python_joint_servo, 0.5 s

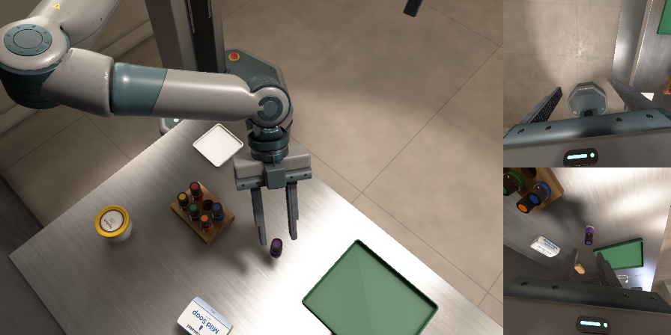R joints 112 75 -122 114 -126 76 -88, 593 -580 111, 40 -41 -82, 72 70 0, 46. L joints 114 3 -91 75 113 -96 72, 598 -79 324, 0 0 -100, 0 -100 0, 128. Torso joints 607. Camera 696 -818 841, -27 40 -88, 83 56 0
right.servo_j([1.952, 1.309, -2.131, 1.993, -2.192, 1.328, -1.540])
right.gripper.move(0.046)
left.servo_j([1.989, 0.059, -1.596, 1.303, 1.973, -1.678, 1.263])
left.gripper.move(0.128)
torso.move(0.607)

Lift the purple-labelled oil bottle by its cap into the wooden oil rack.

right.servo_j([1.920, 1.304, -2.139, 1.987, -2.216, 1.302, -1.517])
right.gripper.move(0.040)
